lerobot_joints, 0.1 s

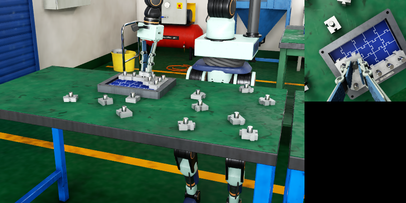R joints 10 23 -28 127 20 28 -37, 358 -240 106, 7 -9 -99, -27 -96 7, 17. Torso joints 403. Base. Camera 1749 359 480, -87 -36 -33, -38 92 0
{"j1.pos": 9.8, "j2.pos": 23.3, "j3.pos": -28.4, "j4.pos": 126.8, "j5.pos": 19.5, "j6.pos": 27.5, "j7.pos": -37.2, "grip.pos": 12, "t1.pos": 402.8, "forward.pos": 0.0, "left.pos": 0.0, "turn_left.pos": 0.0}

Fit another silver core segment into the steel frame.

{"j1.pos": 19.6, "j2.pos": 23.4, "j3.pos": -25.9, "j4.pos": 127.4, "j5.pos": 20.3, "j6.pos": 25.9, "j7.pos": -48.6, "grip.pos": 0, "t1.pos": 402.8, "forward.pos": -0.1, "left.pos": -0.1, "turn_left.pos": 0.0}
